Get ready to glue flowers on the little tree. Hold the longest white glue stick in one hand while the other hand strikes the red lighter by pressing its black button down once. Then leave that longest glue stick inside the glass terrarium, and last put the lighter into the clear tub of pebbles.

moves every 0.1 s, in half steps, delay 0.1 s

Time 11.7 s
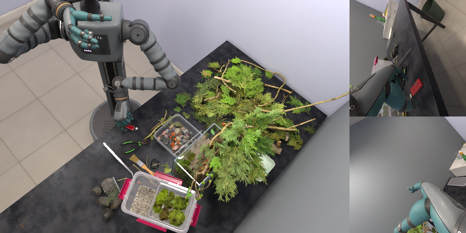C562 R457647398598502478479491403096t515488623i523606624m506606625r490540566l478539560e367686408 L464814405549585480539500592034t515487624i515421625m506456573r490460566l479461559e517762439

L498518501t500496500i500505500m500500501
L498516501t501480497i501520496m500500498r500500498l500500498
L500510503t500498500i500499500m500501500r500500501l500500501
Lm500500501r500500501l500500501
Li499490502
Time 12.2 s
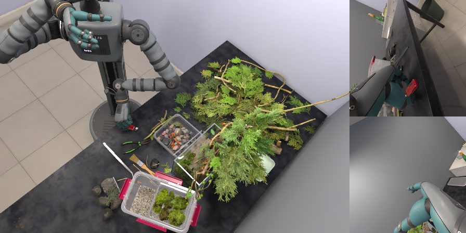C562 R457647398598502478479491403096t515488623i523606624m506606625r490540566l478539560e367686408 L464818405549585480539500592021t515478624i516429625m506457573r490460565l479461559e516762439

Lt500503500
hold
L498502501
L498506501
L498506501
hold
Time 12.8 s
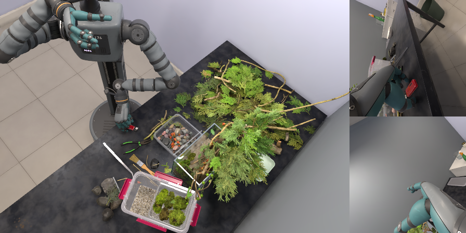C562 R457647398598502478479491403096t515488623i523606624m506606625r490540566l478539560e367686408 L464818405549585479539500592030t514484624i514423626m506457574r490460566l479461559e516762439

Li501499500
hold
Lt502496501i501504500
L501502502t502495500i501505500
L501500502i501505500
Lt501494500i500506500
Li500506500
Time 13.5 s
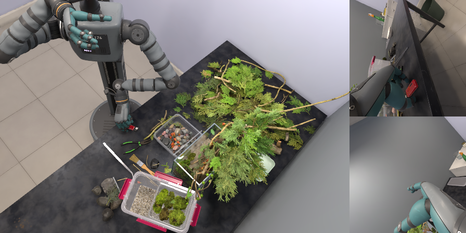C562 R457647398598502478479491403096t515488623i523606624m506606625r490540566l478539560e367686408 L464818405549585479539500592025t514481624i515426626m506457574r490460566l479461559e516762439

Lt500496500i500506500
Lt501495500i500506500
L500500503t501495500i501507500
Lt501495500i501507500
Lt501495500i501507500
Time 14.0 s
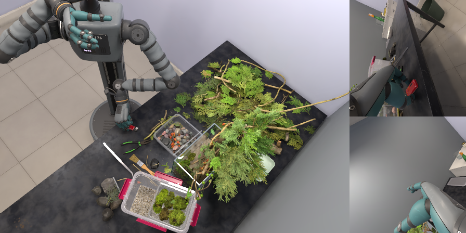C562 R457647398598502478479491403096t515488623i523606624m506606625r490540566l478539560e367686408 L464818405548585479539500592015t514475625i515434626m506457575r490460566l479461559e516762439

Lt501495500i501508500
Lt501497499i501506498
Lt501491497i502512496m500500498r500500498l500500498
R498502501 L501498504t501484495i503517493m500500497r500500497
R491518489496498501500 L500478503t502481495i503517494m500500497l501500497
